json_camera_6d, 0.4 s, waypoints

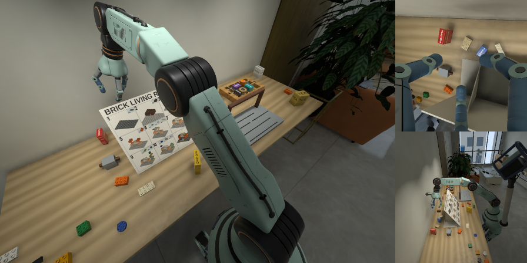R -345 -164 580, -37 65 66, 92 14 37, 61, tips 0 -39 147, 33 19 147, -33 19 147. Base. Head -36 49. Camera 1529, 0 -66 -75
{"arm": {"position": [-0.345, -0.164, 0.580], "rotation": [-0.150, -0.743, 0.652, 0.917, 0.141, 0.372], "gripper": 0.061, "thumb": [0.000, -0.039, 0.147], "index": [0.033, 0.019, 0.147], "middle": [-0.033, 0.019, 0.147]}, "base": [0.000, 0.000, 0.000], "head": [-0.636, 0.850]}

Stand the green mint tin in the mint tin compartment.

{"arm": {"position": [-0.292, -0.200, 0.466], "rotation": [-0.152, -0.741, 0.654, 0.917, 0.141, 0.372], "gripper": 0.061, "thumb": [0.000, -0.039, 0.147], "index": [0.034, 0.019, 0.147], "middle": [-0.033, 0.020, 0.147]}, "base": [0.000, 0.000, 0.000], "head": [-0.635, 0.850]}
